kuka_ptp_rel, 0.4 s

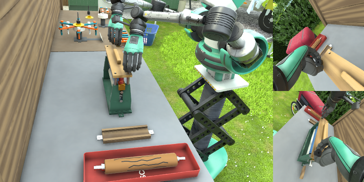R joints 109 46 -87 80 121 -76 -45, 556 -149 238, 0 -1 -100, 18 98 -1, 24, tips 15 30 124, 21 70 125, 4 70 125, -13 65 122, -28 67 110. L joints 134 22 -119 86 93 -99 121, 560 151 239, 0 0 -100, -38 -93 0, 24, tips 16 -29 124, 21 -67 125, 4 -68 125, -13 -62 122, -28 -65 109. Torso joints 224. Base. Camera 741 958 664, -23 -80 -55, -97 22 8

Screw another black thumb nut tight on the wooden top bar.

R: PTP_REL {A1 10.34, A2 5.09, A3 -10.77, A4 19.05, A5 -28.11, A6 10.48, A7 62.02}
R: GRIP(8.9)
R: SET_thumb({thumb_x -0.4, thumb_y 3.6, thumb_z -0.7})
R: SET_index({index_x -0.4, index_y -3.3, index_z -0.7})
R: SET_middle({middle_x -0.2, middle_y -1.3, middle_z -1.1})
R: SET_ring({ring_x 0.0, ring_y -1.3, ring_z 0.0})
R: SET_little({little_x -0.1, little_y -0.9, little_z 0.0})
L: PTP_REL {A1 2.25, A2 16.07, A3 1.44, A4 15.49, A5 -9.45, A6 22.57, A7 -36.25}
L: GRIP(8.0)
L: SET_thumb({thumb_x -0.5, thumb_y -3.7, thumb_z -0.8})
L: SET_index({index_x -0.7, index_y 2.8, index_z 0.2})
L: SET_middle({middle_x -0.3, middle_y 2.3, middle_z 0.0})
L: SET_ring({ring_x 0.0, ring_y 1.1, ring_z 0.0})
SET_torso({t1 0.8})
